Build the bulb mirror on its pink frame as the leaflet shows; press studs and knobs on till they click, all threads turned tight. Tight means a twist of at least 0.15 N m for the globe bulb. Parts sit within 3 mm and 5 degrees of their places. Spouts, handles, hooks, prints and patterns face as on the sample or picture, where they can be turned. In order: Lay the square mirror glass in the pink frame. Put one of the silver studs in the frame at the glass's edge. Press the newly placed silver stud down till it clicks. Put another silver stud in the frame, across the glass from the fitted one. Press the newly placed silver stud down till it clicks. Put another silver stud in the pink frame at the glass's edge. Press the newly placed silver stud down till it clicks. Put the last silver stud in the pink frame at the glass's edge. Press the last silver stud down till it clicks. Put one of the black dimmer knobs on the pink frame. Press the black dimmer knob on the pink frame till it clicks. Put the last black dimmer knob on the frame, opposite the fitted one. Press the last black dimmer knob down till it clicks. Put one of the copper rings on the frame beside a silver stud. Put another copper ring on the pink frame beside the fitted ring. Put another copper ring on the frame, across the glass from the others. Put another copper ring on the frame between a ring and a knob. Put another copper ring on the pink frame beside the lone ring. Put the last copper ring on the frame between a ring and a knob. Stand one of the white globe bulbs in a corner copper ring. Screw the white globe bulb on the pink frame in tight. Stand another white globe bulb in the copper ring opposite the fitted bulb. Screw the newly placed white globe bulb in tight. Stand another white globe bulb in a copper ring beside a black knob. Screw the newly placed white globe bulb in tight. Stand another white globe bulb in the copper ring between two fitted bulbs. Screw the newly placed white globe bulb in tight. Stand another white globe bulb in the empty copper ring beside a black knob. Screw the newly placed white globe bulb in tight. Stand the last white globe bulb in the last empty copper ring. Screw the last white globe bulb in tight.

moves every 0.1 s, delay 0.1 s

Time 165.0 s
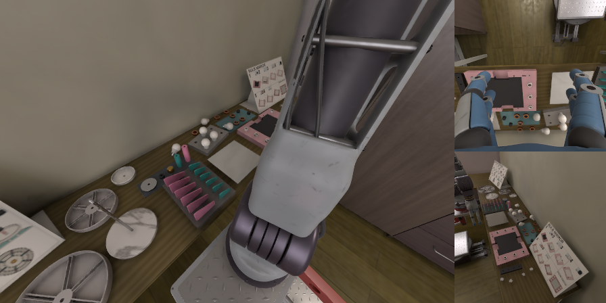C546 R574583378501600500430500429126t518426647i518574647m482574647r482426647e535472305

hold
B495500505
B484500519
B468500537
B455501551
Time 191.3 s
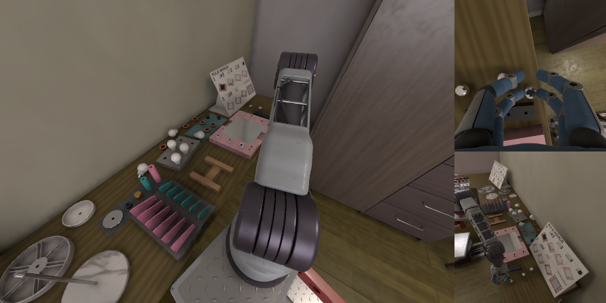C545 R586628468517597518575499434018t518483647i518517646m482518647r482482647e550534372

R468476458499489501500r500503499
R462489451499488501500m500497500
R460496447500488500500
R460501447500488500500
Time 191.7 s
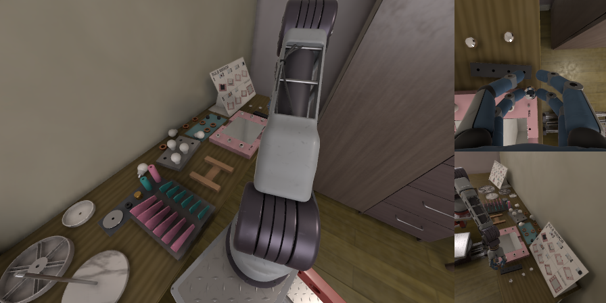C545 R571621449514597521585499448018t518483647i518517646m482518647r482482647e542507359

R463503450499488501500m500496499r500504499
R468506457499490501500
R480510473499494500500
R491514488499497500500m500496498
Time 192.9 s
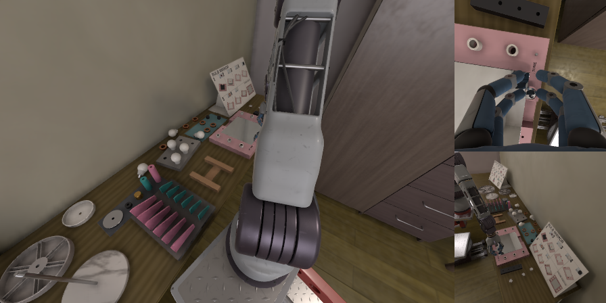C545 R557626430510597523592500461018t518483647i518517646m482518647r482483646e537497351

hold
hold
R500503500m500494498
R500507500
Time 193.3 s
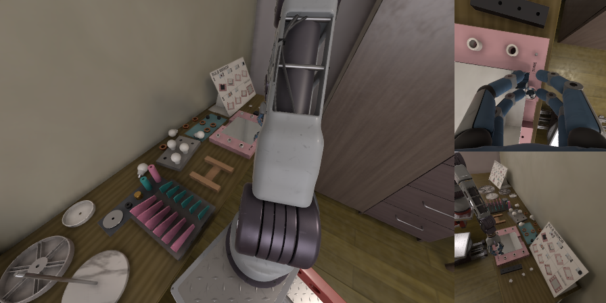C545 R557626430510597523592500461018t518483647i518517646m482518647r482482647e537497351

R499510500
R500509500
R500505501
Rr500506498
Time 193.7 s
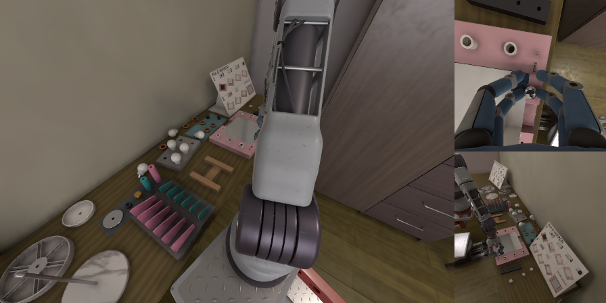C545 R557630430510597522592500461018t518483647i518517646m482518647r482482647e537499353

Rm500494498
hold
Rt500498500i500501500m500496498r500504498
Rt500495500i500505500m500500498r500500498
Rt500495500m500501498r500499498
Rm500502499r500498499
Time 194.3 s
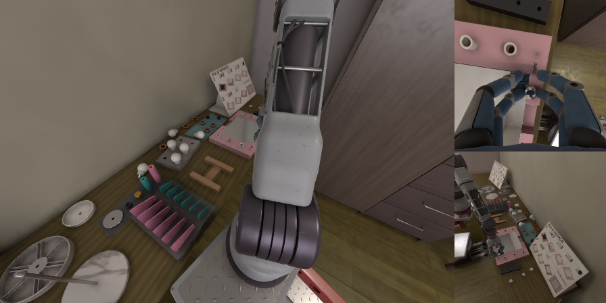C545 R557630430510597523592500461025t518479647i518521646m482518645r482481646e537499353

Rm500502500r500498500
Rm500502501r500497501
Rm500503501
Rr500498501
R500498500m500502501
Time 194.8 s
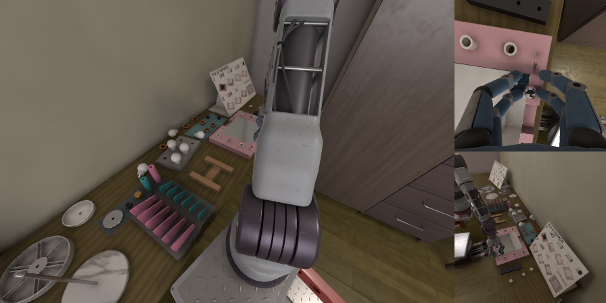C545 R557630430510597523592500461028t518478647i518522647m482522646r482478646e537499353

R501492499
R502487499
R507488497
R510492496
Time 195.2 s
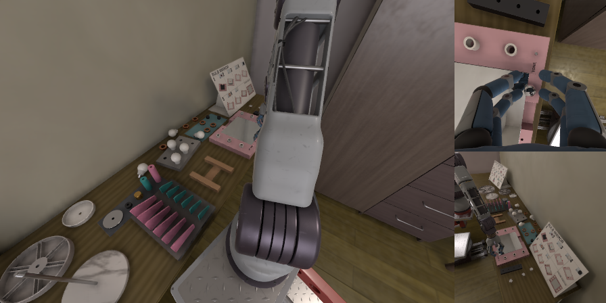C545 R557626430510597523592500461028t518478647i518522647m482523647r482478646e537497351

R511496495
R510500496
R506504498
R501507499
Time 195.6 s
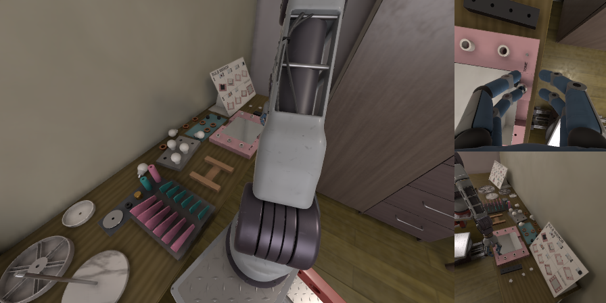C545 R562625428510597523592500461028t518478647i518522647m482523647r482478646e540496350

R500509500
R500509501
R500511501r500499501
R500513501r500498502
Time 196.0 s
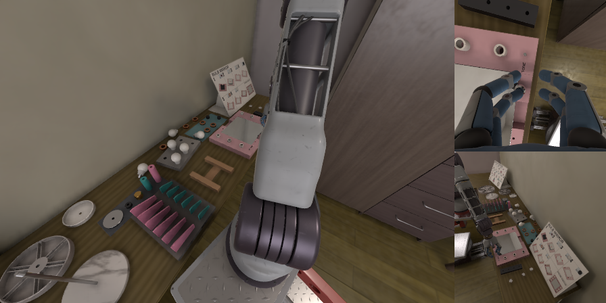C545 R562627428509597523592500461028t518478647i518522647m482523647r482480644e540497351

Rr500496504
R501511500r500495505
hold
Rr500493506
